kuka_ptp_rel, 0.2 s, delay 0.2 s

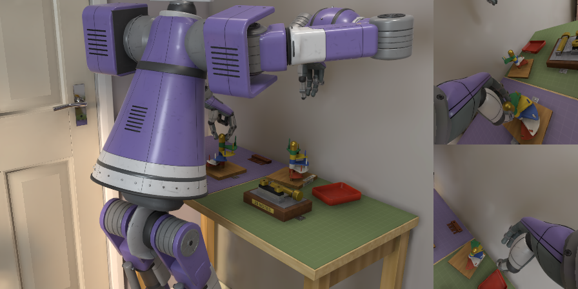R joints 115 60 -97 132 60 -77 76, 430 -171 1107, 0 0 -100, 100 0 0, 35, tips 15 22 124, 24 72 125, 7 72 125, -10 40 66. L joints 107 53 -125 120 47 -29 41, 403 115 929, 0 1 -100, -65 76 1, 20, tips 16 -29 124, 24 -64 126, 6 -63 126, -10 -43 56. Torso joints 507. Base. Camera -917 -731 1420, 79 52 -32, 55 -83 1

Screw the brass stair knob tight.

R: GRIP(35.2)
L: PTP_REL {A1 -4.99, A2 0.30, A3 5.34, A4 2.79, A5 -7.51, A6 -9.22, A7 11.95}
L: GRIP(26.0)
L: SET_index({index_x 0.0, index_y -1.0, index_z 0.0})
